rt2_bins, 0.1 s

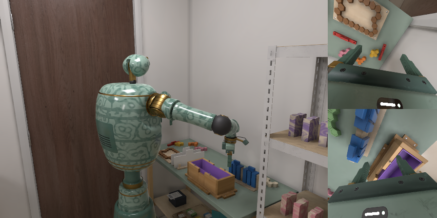R 380 -433 144, -1 0 -100, -86 -51 1, 76. L 516 242 226, 0 0 -100, 0 100 0, 110. Base. Camera -773 -1126 747, 67 72 -21, 73 -68 -2

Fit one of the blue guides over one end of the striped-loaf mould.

0 137 116 129 127 127 154 93 128 128 128 128 128 128 0 128 128 128
